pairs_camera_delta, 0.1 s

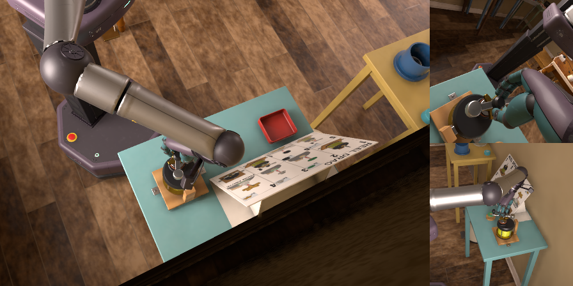R -101 34 934, -12 36 92, -81 -57 12, 24, tips 14 27 124, 24 67 125, 5 67 125, -10 43 56, -22 42 51. Base. Camera 1891, 12 -35 -93

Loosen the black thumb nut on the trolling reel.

position x=+0 y=-1 z=+0 rotation rx=-0.9 ry=+2.6 rz=+7.0 grip=+1 thumb thumb_x=+0 thumb_y=-1 thumb_z=+0 index index_x=+0 index_y=+0 index_z=+0 middle middle_x=+0 middle_y=+0 middle_z=+0 ring ring_x=+0 ring_y=-1 ring_z=+2 little little_x=+0 little_y=-1 little_z=+2 | base forward=+0 left=+0 turn_left=+0.0
